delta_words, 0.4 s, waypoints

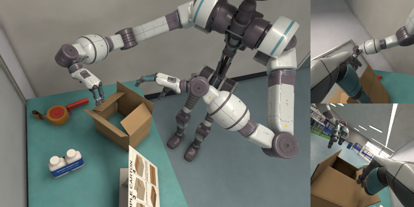R -172 870 660, 29 90 -33, 64 -44 -63, 0, tips 20 63 145, 34 59 154, 4 62 154. L 68 846 730, -56 82 8, 81 57 -16, 119, tips 22 14 152, 30 -130 153, 6 -130 155. Base. Camera 1137, 9 79 61, 99 -11 0

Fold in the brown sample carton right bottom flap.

R left 16 up 8 away 27 tipnear 3 cw 7 tipright 2t495487504i502507501m500502501 L left 2 up 7 near 45 tipaway 1 cw 10t500500500i500500499m500500500 B500500500
